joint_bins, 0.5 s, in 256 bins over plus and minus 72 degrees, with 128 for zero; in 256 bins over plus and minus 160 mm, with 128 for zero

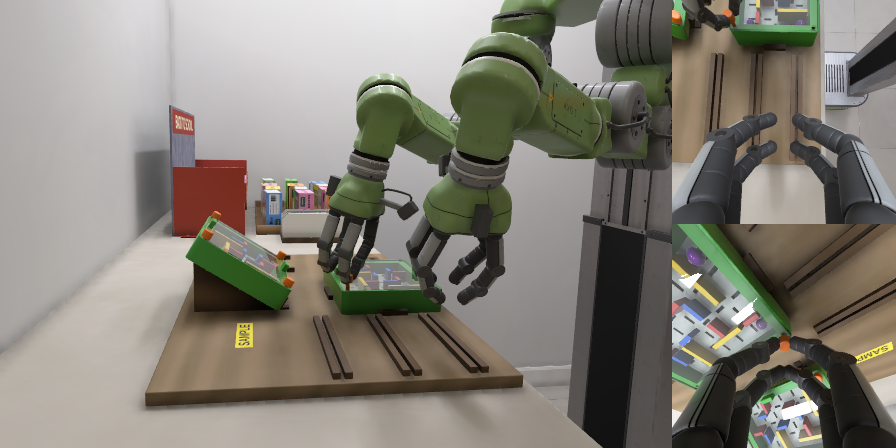R joints -45 43 19 41 121 125 123, 547 185 85, 21 -15 -97, 57 82 0, 8, tips 18 -11 147, 18 13 147, -18 5 145, -18 -5 146. L joints 38 -6 92 14 85 -153 32, 445 377 108, 0 -42 -91, -100 0 -1, 16, tips 18 16 146, 18 -16 146, -18 -16 146, -18 15 147. Torso joints 755. Base. Camera 683 1002 277, -15 -98 -15, -99 15 2

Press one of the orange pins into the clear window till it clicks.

128 128 126 128 130 125 130 0 128 128 128 128 128 128 128 128 128 128 128 128 128 129 127 128 128 128 128 31 128 128 128 128 128 128 128 128 128 128 128 128 128 128 128 128
